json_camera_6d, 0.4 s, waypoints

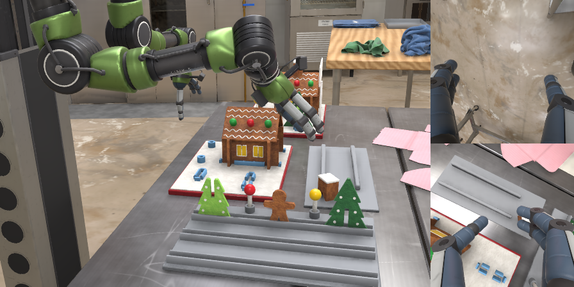R 186 -31 1007, 62 71 34, 30 18 -94, 43, tips 0 -30 145, 12 30 147, -12 30 146. L -95 -147 1778, 18 74 65, -34 67 -66, 126, tips 0 75 145, 12 -74 147, -12 -74 147. Base. Camera 1334, -3 -94 -35
{"right": {"position": [0.186, -0.031, 1.007], "rotation": [0.723, -0.684, 0.098, 0.298, 0.181, -0.937], "gripper": 0.043, "thumb": [0.000, -0.030, 0.145], "index": [0.012, 0.030, 0.147], "middle": [-0.012, 0.030, 0.146]}, "left": {"position": [-0.095, -0.147, 1.778], "rotation": [0.923, 0.105, -0.370, -0.340, 0.670, -0.660], "gripper": 0.126, "thumb": [0.000, 0.075, 0.145], "index": [0.012, -0.074, 0.147], "middle": [-0.012, -0.074, 0.147]}, "base": [0.000, 0.000, 0.000]}

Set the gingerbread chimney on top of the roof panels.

{"right": {"position": [0.197, -0.009, 0.992], "rotation": [0.878, -0.367, -0.308, -0.162, 0.377, -0.912], "gripper": 0.044, "thumb": [0.000, -0.031, 0.145], "index": [0.012, 0.030, 0.147], "middle": [-0.012, 0.029, 0.146]}, "left": {"position": [-0.095, -0.147, 1.778], "rotation": [0.923, 0.105, -0.370, -0.341, 0.670, -0.660], "gripper": 0.126, "thumb": [0.000, 0.075, 0.145], "index": [0.012, -0.074, 0.147], "middle": [-0.012, -0.074, 0.147]}, "base": [0.000, 0.000, 0.000]}
